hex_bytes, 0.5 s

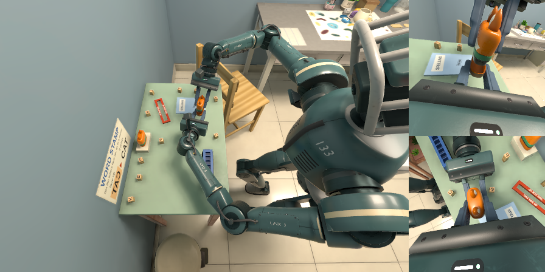R 1 614 517, -20 82 -53, -96 -7 26, 28. L -1 669 514, 25 22 94, 97 1 -26, 28. Base. Camera 744, 2 86 50, 100 -3 0

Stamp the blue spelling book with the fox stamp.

7A97E788576678F78DFFF800800800800800800FFC800800800
